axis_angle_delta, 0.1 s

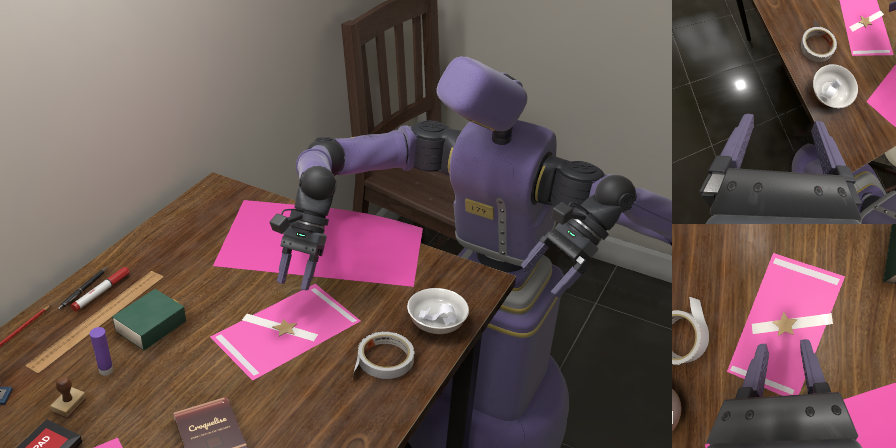R 573 -191 82, 59 7 -80, 13 -99 0, 36. L 416 208 148, 63 -37 -69, -50 -87 0, 68. Camera 1533 495 1044, -69 -43 -58, -52 85 -1

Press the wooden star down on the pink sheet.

right position: -3.3 -0.5 2.6; rotation: 0.17 -0.99 0.00 2.1; gripper: 6.8
left position: 0.0 0.0 0.0
